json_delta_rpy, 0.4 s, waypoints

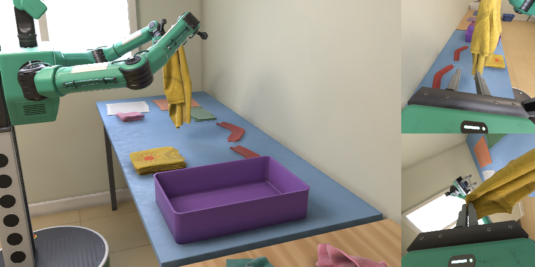R 683 -32 508, 1 94 -34, -28 -33 -90, 3. L 707 175 400, 14 -87 -48, -99 -9 -14, 35. Base. Camera 166 -1900 740, 30 89 -34, 95 -32 -2

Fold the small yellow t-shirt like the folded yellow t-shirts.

{"right": {"position": {"x": -0.5, "y": 0.6, "z": 7.3}, "rotation": {"roll": -4.2, "pitch": 15.3, "yaw": -6.2}, "grip": 0.02}, "left": {"position": {"x": -1.6, "y": 18.7, "z": -11.6}, "rotation": {"roll": -2.8, "pitch": 2.5, "yaw": -1.9}, "grip": 0.45}, "base": {"forward": 0.2, "left": 0.0, "turn_left": 0.0}}
